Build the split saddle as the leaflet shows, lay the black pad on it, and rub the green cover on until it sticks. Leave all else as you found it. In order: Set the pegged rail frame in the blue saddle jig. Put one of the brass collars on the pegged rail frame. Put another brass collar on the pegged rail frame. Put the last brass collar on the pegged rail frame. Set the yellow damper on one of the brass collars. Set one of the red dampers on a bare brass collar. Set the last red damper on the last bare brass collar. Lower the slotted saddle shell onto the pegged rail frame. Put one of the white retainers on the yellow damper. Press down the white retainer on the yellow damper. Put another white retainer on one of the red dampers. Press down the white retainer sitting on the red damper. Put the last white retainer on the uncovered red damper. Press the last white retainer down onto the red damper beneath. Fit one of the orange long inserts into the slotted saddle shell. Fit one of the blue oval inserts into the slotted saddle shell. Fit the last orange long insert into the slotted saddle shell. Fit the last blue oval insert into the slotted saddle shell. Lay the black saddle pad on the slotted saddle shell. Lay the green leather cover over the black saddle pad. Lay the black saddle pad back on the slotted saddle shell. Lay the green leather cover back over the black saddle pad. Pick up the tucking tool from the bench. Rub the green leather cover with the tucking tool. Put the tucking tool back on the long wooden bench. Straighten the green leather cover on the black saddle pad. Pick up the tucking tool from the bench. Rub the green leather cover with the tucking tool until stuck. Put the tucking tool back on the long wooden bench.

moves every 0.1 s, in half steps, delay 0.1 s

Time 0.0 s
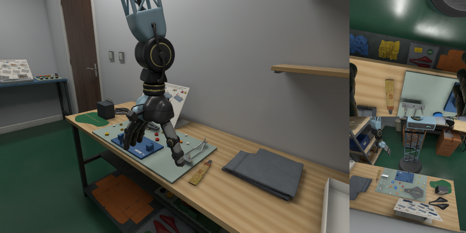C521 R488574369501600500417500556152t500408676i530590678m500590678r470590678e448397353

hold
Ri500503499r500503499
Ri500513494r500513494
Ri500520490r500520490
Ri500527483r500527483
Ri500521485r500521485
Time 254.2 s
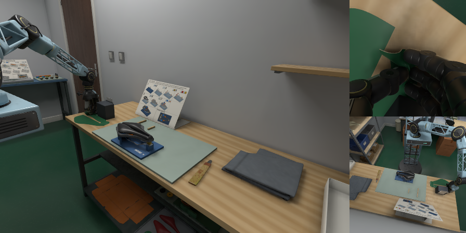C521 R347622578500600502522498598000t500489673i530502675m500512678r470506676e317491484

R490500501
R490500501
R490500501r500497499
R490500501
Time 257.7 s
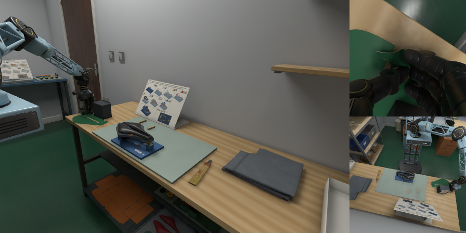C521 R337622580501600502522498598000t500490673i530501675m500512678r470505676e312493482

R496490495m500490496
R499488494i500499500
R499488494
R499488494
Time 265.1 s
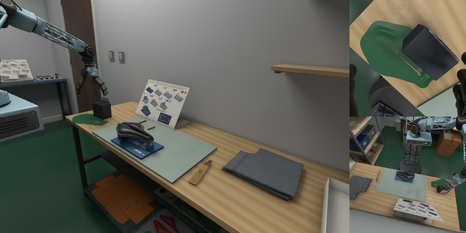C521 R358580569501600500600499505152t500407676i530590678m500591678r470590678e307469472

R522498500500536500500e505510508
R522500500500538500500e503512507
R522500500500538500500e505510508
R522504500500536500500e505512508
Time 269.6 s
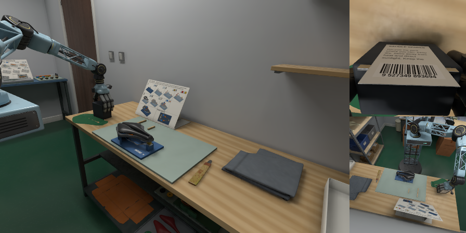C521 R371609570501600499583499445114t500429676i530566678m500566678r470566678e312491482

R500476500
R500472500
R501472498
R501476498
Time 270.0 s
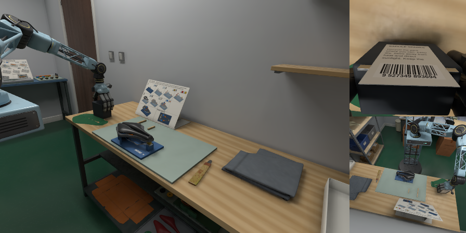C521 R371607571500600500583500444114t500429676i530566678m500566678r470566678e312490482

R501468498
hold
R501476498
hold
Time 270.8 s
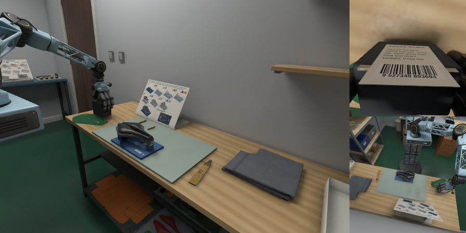C521 R371604571500600500583500444114t500429676i530566678m500566678r470566678e312488481

hold
hold
R507484500499502502500
R518484502499504502500
R528486504500508500500
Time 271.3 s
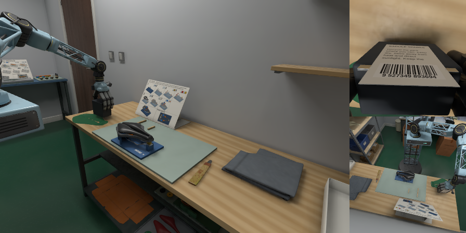C521 R372604571500600500583500444114t500429676i530566678m500566678r470566678e314489482

R535486505500510500500
R538488507502510501500e522514514
R540488509502510501500e524516515
R532492506500508500500e525510513
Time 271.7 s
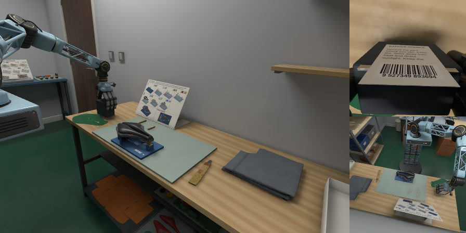C521 R379605573500600500578500438114t500429676i530566678m500566678r470566678e318492485

R524490503500506500500e520496506
R514490500
R507490500502502501500
hold
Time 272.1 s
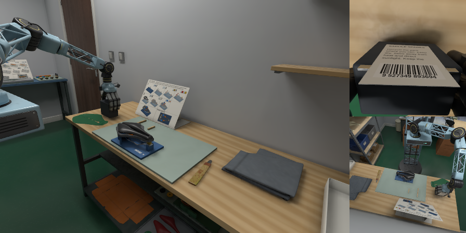C521 R384606574500600500576500435114t500429676i530566678m500566678r470566678e321493486

hold
hold
R507486497
R511492498
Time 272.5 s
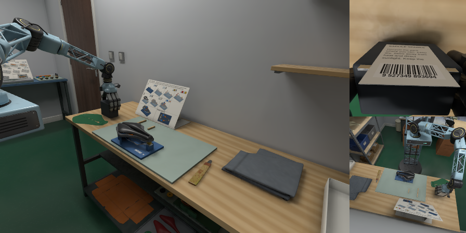C521 R384607574500600500576500435114t500429676i530566678m500566678r470566678e322493486

R508494498
R501494498
R499492497
R499490497
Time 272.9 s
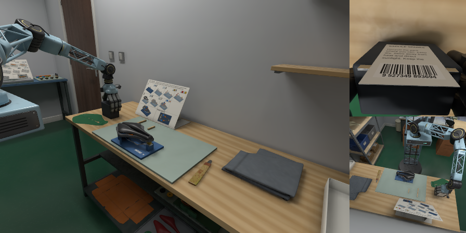C521 R385609574500600500576500435114t500429676i530566678m500566678r470566678e323494487

hold
R501490498
hold
R502490497
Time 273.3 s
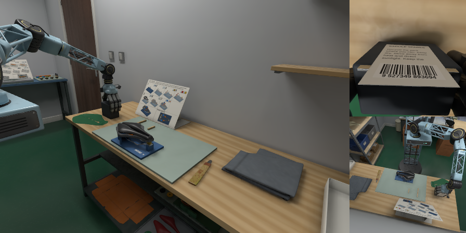C521 R385609574500600500576500435114t500429676i530566678m500566678r470566678e322495487

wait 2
R502502497t500516501i500491500m500491500r500490500
Rt500501500i500500501m500500501r500500501
Rt500499500i500501500m500501500r500501500
Ri500501500m500501500r500501500
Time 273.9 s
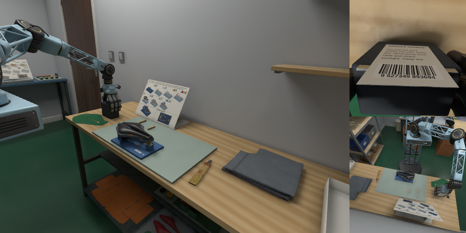C521 R385609574501600500576499435118t500426676i530568679m500568679r470568679e322495487

Ri500501500m500501500r500501500
Rt500501501
Rt500497500i500505500m500505500r500505500
Rt500494500i500508500m500508500r500508500
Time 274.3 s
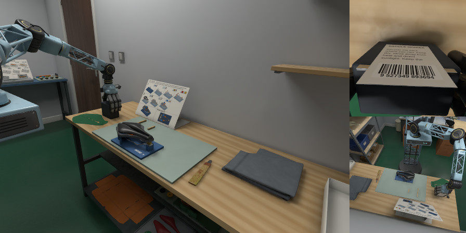C521 R385609574500600500576500435122t500424676i530570679m500569679r470569679e323495487

Rt500490500i500511500m500511500r500511500
Rt500491500
Rt500494499
Rt500498500
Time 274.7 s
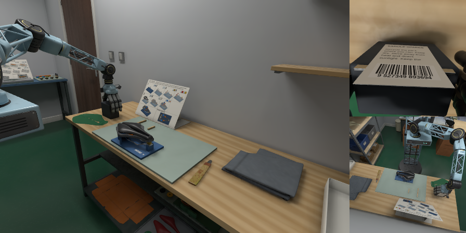C521 R385609573500600500576500435142t500414676i530580679m500580679r470580679e323494487

Rt500502500
hold
hold
Rt500502501
Rt500501500
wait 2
R500498500
R500492500
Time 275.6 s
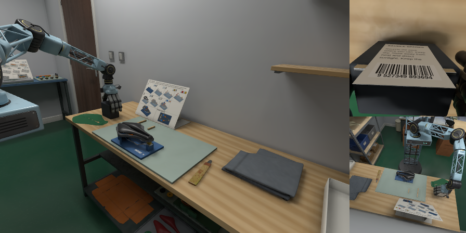C521 R385609573500600500576500435140t500417676i530580679m500580679r470580678e323494487

R500484500
R500470500
R500454500e491480492
R500440500
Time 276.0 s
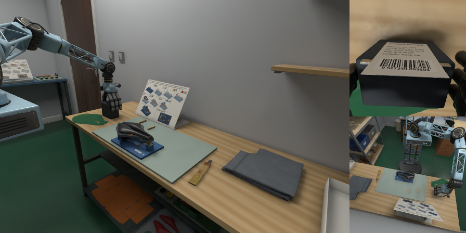C521 R385603573500600500576500435140t500417676i530580679m500580679r470580678e322491486

R500436500
R503450499
R503476499
R500496500498500499500
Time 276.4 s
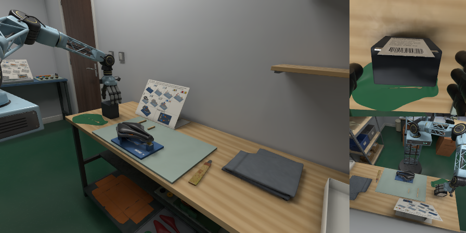C521 R385593573500600501576501435140t500417676i530580679m500580679r470580678e322485484

hold
hold
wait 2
R500502500
hold
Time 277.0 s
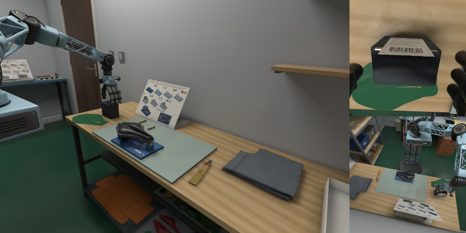C521 R385593573500600500576500435140t500417676i530580679m500580679r470580678e322486484

hold
hold
R488498474500498500500t500504500i500498499m500498499r500498499
R478498446500496500500t500507500i500494499m500494499r500494499e457470475
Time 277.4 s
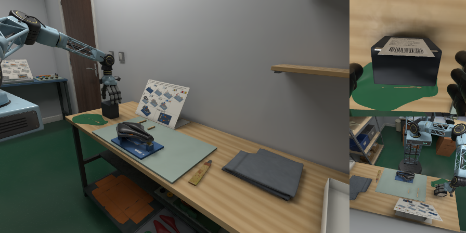C521 R384594572500600500576500435138t500418676i530580678m500580678r470580678e320485483

R470496429500494500500t500510500i500491500m500491500r500491500e445464467
R472498428500494500500t500510500i500490500m500490500r500490500e449462465
R475500432498496499500i500490500m500490500r500490500e455466467
R476502437498496499500t500506500i500489500m500489500r500489500e462472471
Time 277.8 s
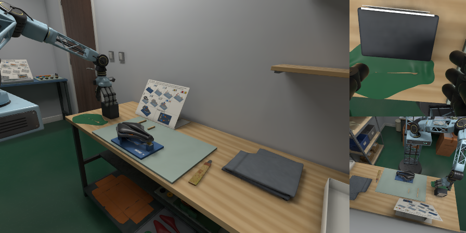C521 R378593557500600501579500438116t500429676i530568678m500568678r470568678e309476476

R482506446498496499500t500506500i500489500m500489500r500489500e470478476
R488512452498496499500t500507500i500489500m500489500r500489500e476486482
R493518458498496499500t500508500i500489500m500489500r500489500
R496524465498496499500t500508500i500489500m500489500r500489500
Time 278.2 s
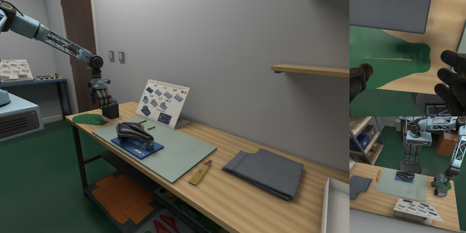C521 R375596546501600501580500441096t500436676i530555678m500555678r470555678e304472472

R501528472t500509500i500488500m500488500r500488500
R502528478497498501500t500510500i500488500m500488500r500488500
R504528483t500510500i500488500m500488500r500488500
R503530488500498500500t500510500i500489500m500489500r500489500
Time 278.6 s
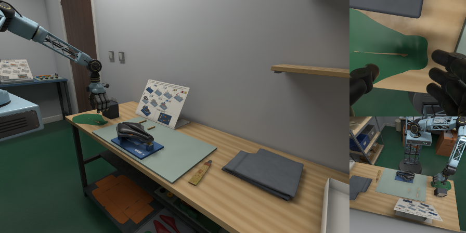C521 R375602541501600499581499442071t500446676i530540678m500540678r470540678e304473472

R504530490500496500500t500510500i500495500m500495500r500495500e497518505
R503528492t500511500i500495500m500495500r500496500
R503526495t500512500
R502522497500498500500t500501500i500499500m500499500r500499500
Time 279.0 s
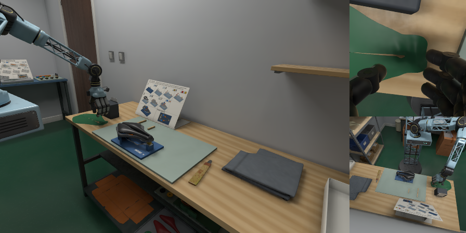C521 R376608540501600499582499443052t500458676i530533678m500533678r470534678e304477474

R501520498t500507498i500495499m500495499r500495499
R501518498t500502500i500499500m500499500r500499500
R503516499t500505500
R503514499501498498500t500501500r500500501
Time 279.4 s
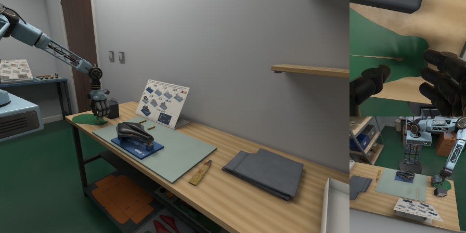C521 R376612539501600499583499444046t500462676i530531678m500531678r470532678e305479475

R502514501t500509498i500496499m500496499r500496499
R500512500t500501500i500501500m500501500r500501500
R503510499t500501500
R503510499t500499501
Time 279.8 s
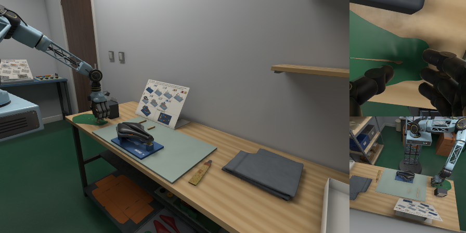C521 R377615539501600499583498445042t500466675i530531678m500531678r470532678e305480475

R500508500500498500500r500501500
R500506500
R500506500
R502506501e499508502
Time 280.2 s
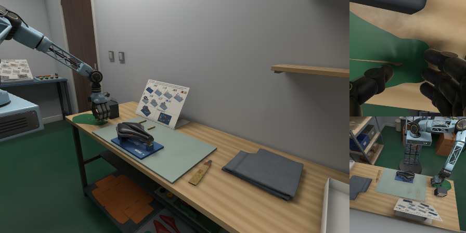C521 R377617539501600499584498446043t500465676i530532678m500532678r470532678e305481476

Re499506502
hold
hold
hold
R500510500
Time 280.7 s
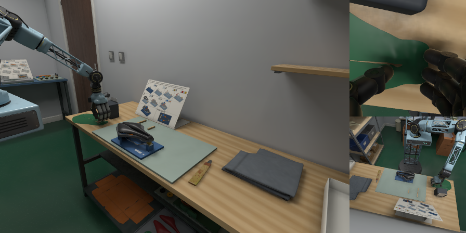C521 R377617540501600499584498446043t500465676i530532678m500532678r470532678e305482476

R502518501
R502522501
R500520500
R500518500e500516504
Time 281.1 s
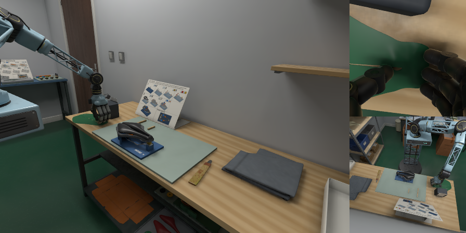C521 R377621540501600499584498446043t500465676i530532678m500532678r470532678e306485477

R500514500e500516504
R501512498
R501510498500500500500
hold
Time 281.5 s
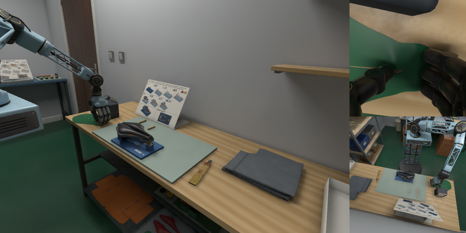C521 R377622540501600500584499446043t500466675i530532678m500532678r470532678e306485478

Rt500499501
Rt500500501i500499501m500499501r500499501
Rt500504500i500496500m500496500r500496500
Rt500508500i500492500m500492500r500492500
R500512500t500511500i500489500m500490500r500489500
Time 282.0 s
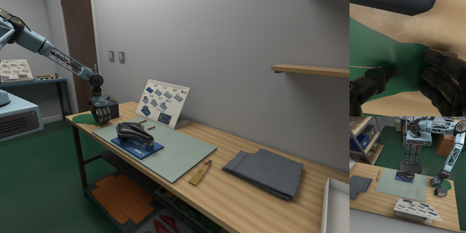C521 R377622540501600500584500446040t500466676i530530678m500530678r470531678e306485478

Rt500504500i500499500m500499500r500498500
Rt500512497i500495499m500495499r500495499
Rt500519493i500491497m500491497r500491497
Rt500519493m500490497r500490497
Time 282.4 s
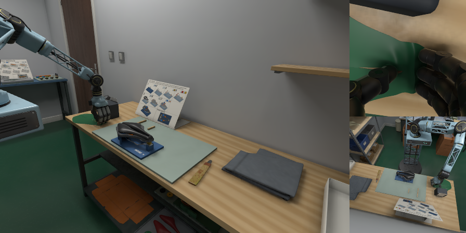C521 R377623540501600500584500446025t500475674i530523677m500523677r470523677e306486478

Ri500492498m500492498r500492498
Rt500507499i500495500m500495500r500495500
R498506499t500502501
Rt500499502i500499501m500499501r500499501
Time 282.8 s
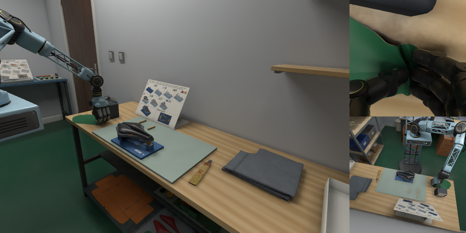C521 R377623540501600500584499446000t500491669i530514675m500514675r470514675e306486478

R497508501t500497503i500500501m500500501r500500501
R497508501t500495504i500501502m500501502r500501502
Rt500494503i500502502r500502502
hold
Rt500496502
Rt500496502m500501501
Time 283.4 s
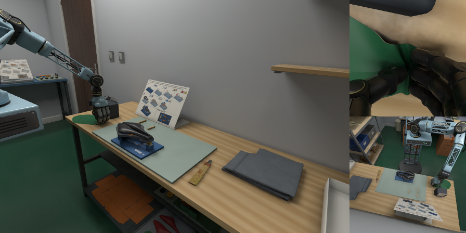C521 R377623540501600500584499446005t500486673i530514676m500514676r470514676e306486478

Rt500495502m500502501
Rt500496502m500501501
Rt500500501i500499501m500499501r500500501
Rt500505499i500497500m500497500r500497500
Rt500507497i500496499m500495499r500496499
Rt500507497i500496499r500496499
Rt500506498i500496499m500496499r500496499
Rr500498500
